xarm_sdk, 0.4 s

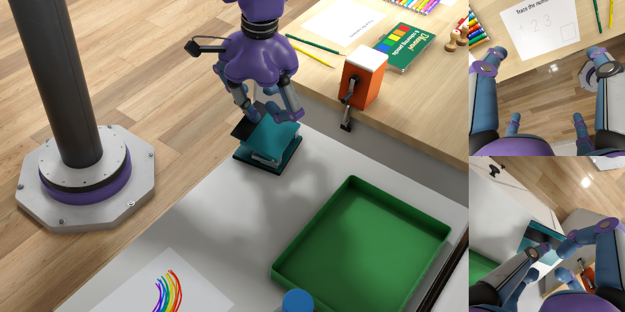R 731 -421 77, 0 0 -100, 49 87 0, 14, tips 0 0 179, 34 0 132, 0 34 132, -34 0 132. L 736 258 92, 0 0 -100, 0 -100 0, 195, tips 0 110 179, 110 0 179, 0 -110 179, -110 0 179. Camera 882 -1129 720, -18 67 -72, 96 27 1
right.set_servo_cartesian([730.6, -421.4, 76.9, -180.0, 0.1, 150.5])
right.set_gripper_position(61)
right.move_thumb(0.0, 0.3, 178.5)
right.move_index(34.5, 0.0, 131.7)
right.move_middle(0.1, 34.0, 132.5)
right.move_ring(-34.4, 0.0, 131.8)
left.set_servo_cartesian([736.1, 258.1, 92.2, 180.0, 0.0, 0.0])
left.set_gripper_position(850)
left.move_thumb(0.0, 109.8, 178.8)
left.move_index(109.9, 0.0, 178.8)
left.move_middle(0.0, -109.9, 178.8)
left.move_ring(-109.9, 0.0, 178.8)

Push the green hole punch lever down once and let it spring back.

right.set_servo_cartesian([729.4, -420.9, 66.9, -180.0, 0.1, 150.5])
right.move_thumb(0.0, 0.0, 178.7)
right.move_index(34.6, -0.1, 131.6)
right.move_middle(0.1, 34.3, 132.9)
right.move_ring(-34.5, 0.0, 131.7)
left.set_servo_cartesian([736.2, 258.1, 92.3, 180.0, 0.0, 0.0])
